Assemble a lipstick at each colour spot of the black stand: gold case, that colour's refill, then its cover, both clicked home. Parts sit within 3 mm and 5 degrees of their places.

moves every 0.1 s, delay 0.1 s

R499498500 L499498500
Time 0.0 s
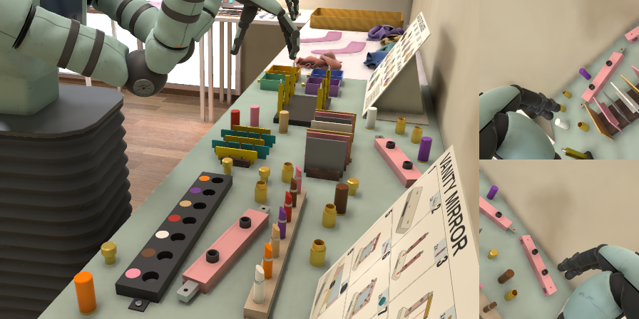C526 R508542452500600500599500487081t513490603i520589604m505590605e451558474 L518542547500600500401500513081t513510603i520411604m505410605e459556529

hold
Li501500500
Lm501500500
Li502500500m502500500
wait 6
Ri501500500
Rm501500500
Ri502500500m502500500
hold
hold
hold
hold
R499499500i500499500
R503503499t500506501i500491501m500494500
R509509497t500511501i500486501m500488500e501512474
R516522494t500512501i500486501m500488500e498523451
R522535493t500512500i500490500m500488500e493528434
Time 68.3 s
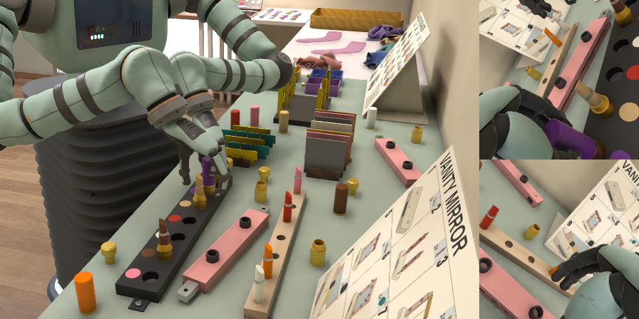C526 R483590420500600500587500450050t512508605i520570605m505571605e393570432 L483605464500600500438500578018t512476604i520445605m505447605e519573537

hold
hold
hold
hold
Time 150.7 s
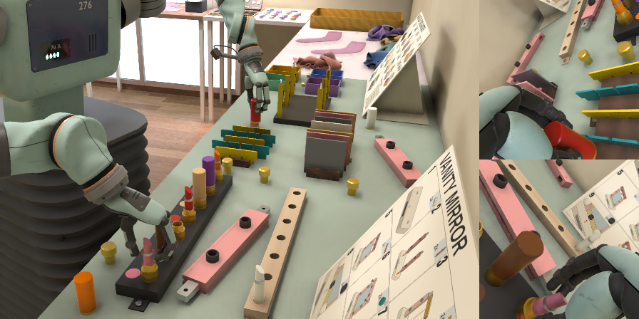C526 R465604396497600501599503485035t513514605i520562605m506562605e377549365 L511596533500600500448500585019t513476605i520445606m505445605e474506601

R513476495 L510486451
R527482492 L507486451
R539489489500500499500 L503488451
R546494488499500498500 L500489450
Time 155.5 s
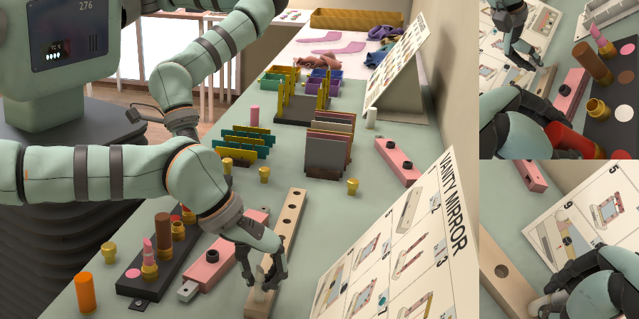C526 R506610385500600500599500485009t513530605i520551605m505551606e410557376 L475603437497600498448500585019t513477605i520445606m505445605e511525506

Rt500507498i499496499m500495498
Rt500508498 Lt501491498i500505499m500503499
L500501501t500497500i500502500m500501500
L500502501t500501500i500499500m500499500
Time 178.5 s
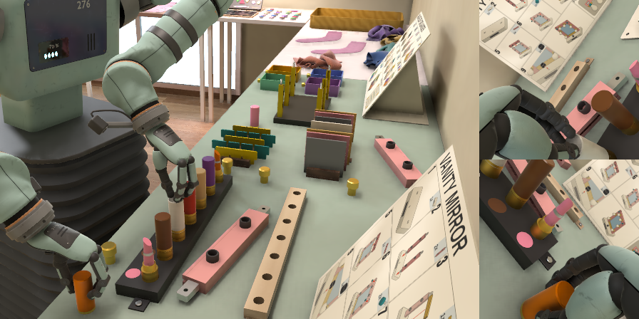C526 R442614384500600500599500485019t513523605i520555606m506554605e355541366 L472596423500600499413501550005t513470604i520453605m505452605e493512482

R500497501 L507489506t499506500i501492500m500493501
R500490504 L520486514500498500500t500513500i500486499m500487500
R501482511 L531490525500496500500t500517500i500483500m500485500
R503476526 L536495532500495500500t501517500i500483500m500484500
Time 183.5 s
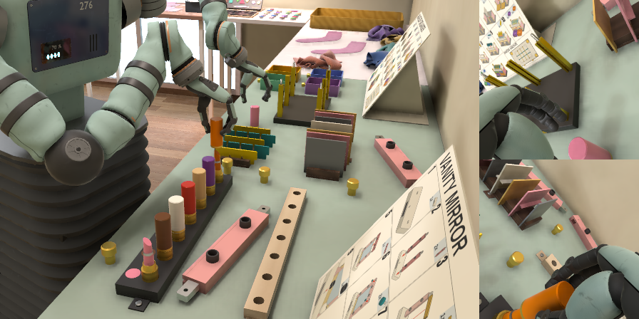C526 R487588477500600500599500485019t513523605i521554605m505554605e431580423 L509602569500600500406500465050t513492604i520429605m505430605e462504605

R500504500e504493491 L499515504
R500509499e503492488 L499521503t500495500m500505500e530506490
R499515499e499497490 L499522500t500496500i500505500m500505500e535507487
R499519500e496501493 L498516499t500496500i500505500m500505500
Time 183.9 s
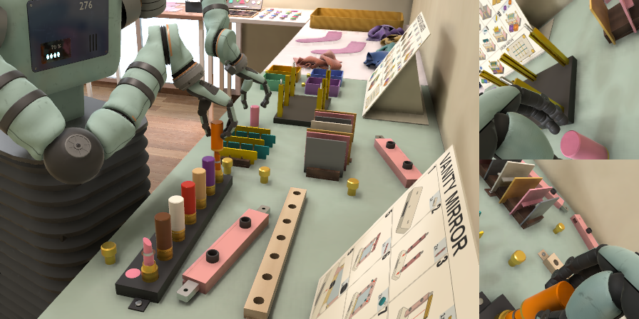C526 R487592477500600500599500485019t513523605i521554605m505554605e432577418 L509610570500600500406500465040t513487604i520435605m505435605e474506602

R498521500 L498508500t500496500m500505500
R498516500 L498502500t500496500i500504500m500505500
R498512499 Lt500496500i500504500m500505500
R498508499 Lt500496500i500504500m500505500
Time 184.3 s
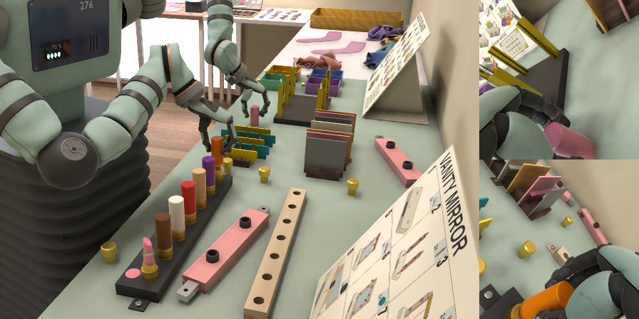C526 R487600477500600500599500485019t513523605i521554605m505554605e430579417 L509614570500600500406500465029t513483604i520441605m505441605e477507600

R499506500 Lt500496500i500504500m500506500
Lt500496500i500504500m500506500
Ri498494498m500495498 Lt499495500i500504500m500506500
Lt499500500i500504500m500500499
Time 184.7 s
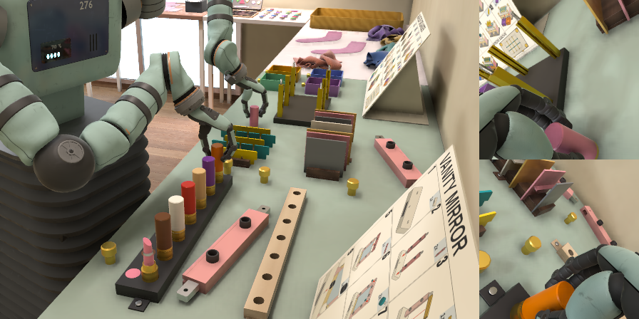C526 R487603476500600500599500485019t513523605i521554605m505554605e429579416 L509614570500600500406500465021t513480605i520445605m505447606e477507600

Lt500496499i499500500m500502499
Lt501491498i499501499m500504498
Lt501488497i499503499m500506498
Lt501491498i500503499
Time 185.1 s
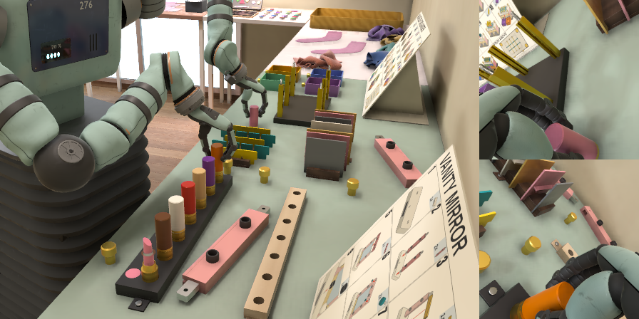C526 R487603477500600500599500485019t513522605i520554605m505554605e429579416 L509614570500600500406500465020t513479605i520445605m505447606e477507600

hold
Rt501508498i500496499m500497499 Li499504499
R498501500t500503500i500499500m500499500
R498502500t500499500i500501500m500501500
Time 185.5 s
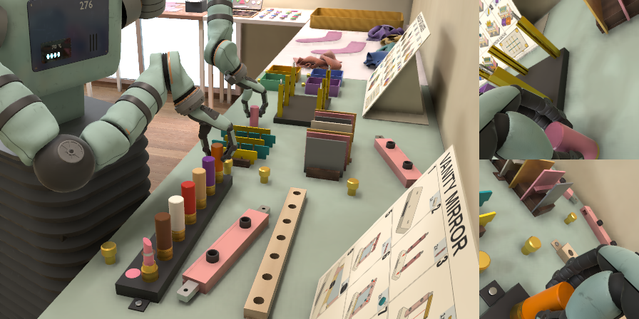C526 R487603477500600500599500485019t513522605i520554605m505554605e429579416 L509614570500600500406500465020t514478604i520445605m505447606e477507600

R499501500t500499500i500501500m500501500 Lt500491498
R499499500t500498500i500502500m500502500
R499494500t500498500i500503500m500503500
R499489499t500496500i500505500m500506500
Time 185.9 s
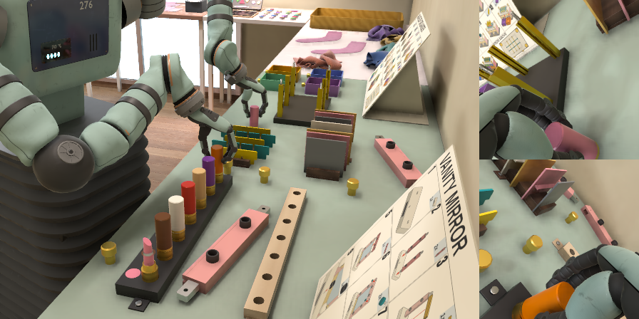C526 R487604477500600500599500485024t512520605i520556605m505556606e429579416 L509614570500600500406500465020t514478604i520445605m505447606e477507600

R499483499t500497500 Lt500490498m500506498
R498480500
R498482501
R498487501 Li500505499
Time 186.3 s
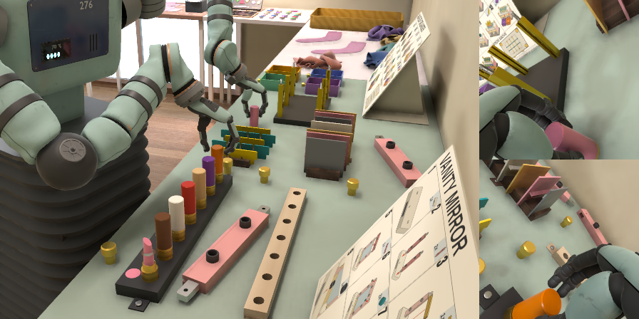C526 R487597477500600500599500485031t512517605i520561605m505561606e430579418 L509614570500600500406500465019t514478605i520445605m505447606e477507600

R498492501 Lt500489497
hold
hold
hold
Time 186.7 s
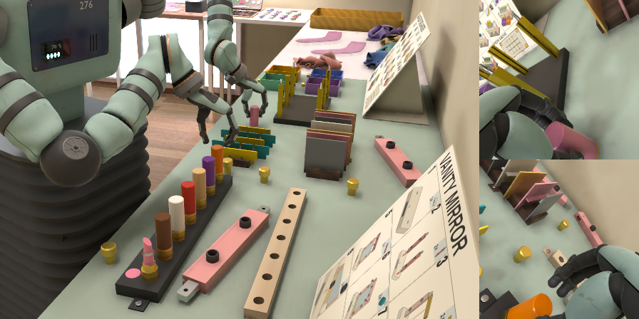C526 R487594477500600500599500485032t512517605i520561605m505561606e431578419 L509614570500600500406500465019t513478604i521446605m505447606e477507600

Rt500507500i500496501m501494500
R499500500
Rt500507500i500495500m500494500
R499500499t500506500i500493500m500494500
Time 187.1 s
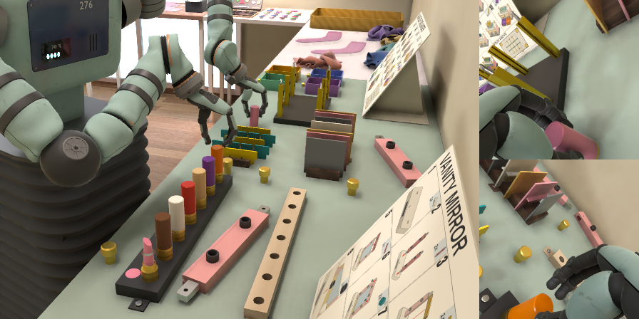C526 R487595477500600500599500485021t512523605i520557606m506556606e431578419 L509614570500600500406500465019t513478604i521446605m505447606e477507600

Rt500506500i500493500m500494500
R498500500t500506500i500493500m500494500
Rt500503499i499497499m500498499
R499500500t501507498i499495498m500496498
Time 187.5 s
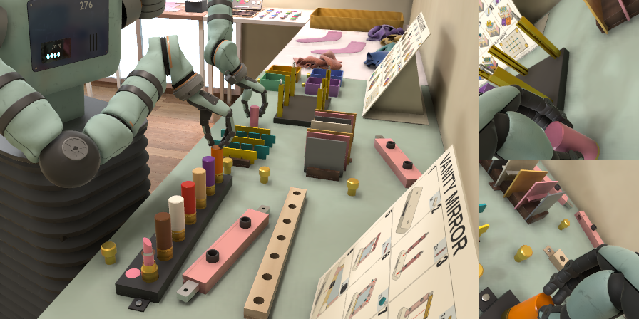C526 R487595477500600500599500485007t512529605i520549606m505549606e431579419 L509614570500600500406500465019t513478604i521446605m505447606e477507600

R499501499t500502499i500498499m500498499
R499502499t500505498i500497499m500497499e501498497
R498504500t500505499i500497500e501498497
R499507500m500498500
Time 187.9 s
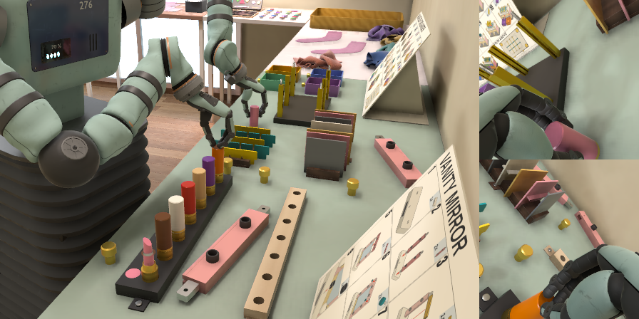C526 R486596477500600500599500485001t512532604i519545604m505546604e431578418 L509614570500600500406500465019t513478604i521446605m505447606e477507600

R499509500
R499510499
R500510499
hold
